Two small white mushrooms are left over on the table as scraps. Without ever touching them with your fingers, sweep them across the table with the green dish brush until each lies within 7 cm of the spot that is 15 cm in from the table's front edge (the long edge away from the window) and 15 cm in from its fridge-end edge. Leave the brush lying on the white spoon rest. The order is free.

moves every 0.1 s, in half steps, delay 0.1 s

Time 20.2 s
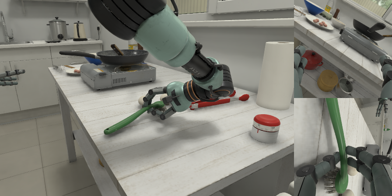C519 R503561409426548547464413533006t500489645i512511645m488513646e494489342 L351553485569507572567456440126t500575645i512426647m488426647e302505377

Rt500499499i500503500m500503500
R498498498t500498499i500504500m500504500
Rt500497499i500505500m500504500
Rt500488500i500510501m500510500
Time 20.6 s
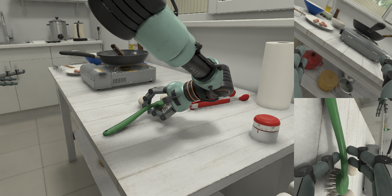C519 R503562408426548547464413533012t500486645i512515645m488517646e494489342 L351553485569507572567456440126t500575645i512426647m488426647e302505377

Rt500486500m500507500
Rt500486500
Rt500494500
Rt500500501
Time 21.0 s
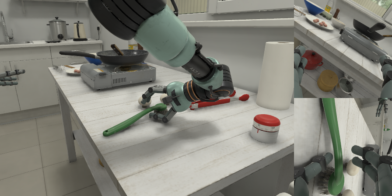C519 R503562408426548547464413533033t500473645i512523646m488524646e494489342 L351553485569507572567456440126t500575645i512426647m488426647e302505377

Rt500503501
hold
Rt500502500
hold
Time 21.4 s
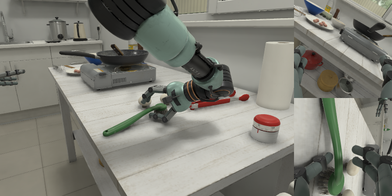C519 R503562408426548547464413533033t500474646i512524646m488524646e494489342 L351553485569507572567456440126t500575645i512426647m488426647e302505377

R498498498498500498500
R498498491495506493500
R495498485491510486500
R490496478486516479500
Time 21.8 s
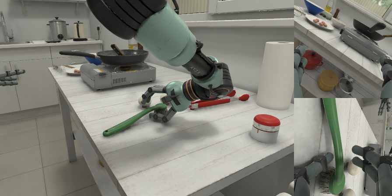C519 R503562408429552547462415536032t500474646i512524646m488524646e494488339 L352553486569507572567456440126t500575645i512426647m488426647e302505377

R487494475483520474500
R483494474482522470500
R480496478482520468500
R477498481484518466500
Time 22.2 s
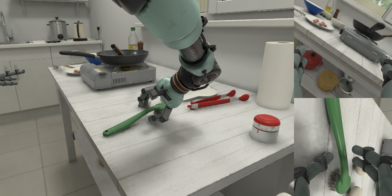C519 R501562403447570548453429552032t500474646i512524646m488524646e497480319 L351553485569507572567456440126t500575645i512426647m488426647e302505377

R475500485487516465500
R474500487489514465500
R476500487490512467500
R476500485490510469500
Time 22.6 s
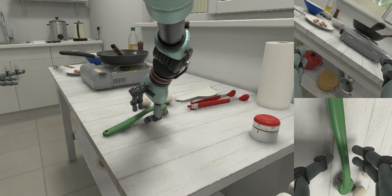C519 R497563400471584545443447563032t500474646i512524646m488524646e500469310 L351553485569507572567456440126t500575645i512426647m488426647e302505377

R476502487490508469500
R476504487490508467500
R476506485491508465500
R480506486491508465500
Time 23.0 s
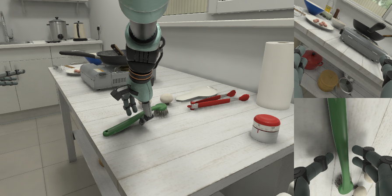C519 R493564397493591540438464570032t500474646i512524646m488524646e496470305 L351553485569507572567456440126t500575645i512426647m488426647e302505377

R484504491493508472500
R489502494496506481500
hold
hold
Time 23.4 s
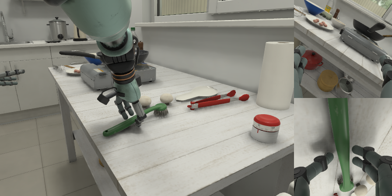C519 R490565395510593536436478574032t500474646i512524646m488524646e484479301 L351553485569507573567456440126t500575645i512426647m488426647e302505377

hold
hold
R500498502t500505500i500495500m500496500
hold
